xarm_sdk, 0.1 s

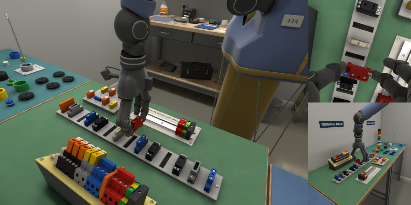R 613 -554 82, 1 0 -100, -99 10 -1, 61, tips 0 -38 177, 15 58 178, -15 34 178. Camera 983 -429 418, -81 -15 -56, -21 98 5
arm.set_servo_cartesian([613.3, -554.5, 81.5, -179.5, -0.2, -95.8])
arm.set_gripper_position(342)
arm.move_thumb(0.0, -37.6, 176.6)
arm.move_index(15.2, 58.4, 178.1)
arm.move_middle(-15.2, 33.9, 178.1)

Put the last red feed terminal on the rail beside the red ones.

arm.set_servo_cartesian([582.5, -514.3, 90.3, -179.6, -0.1, -95.4])
arm.set_gripper_position(258)
arm.move_thumb(0.0, -26.5, 174.5)
arm.move_index(15.2, 58.8, 178.0)
arm.move_middle(-15.2, 17.6, 173.6)
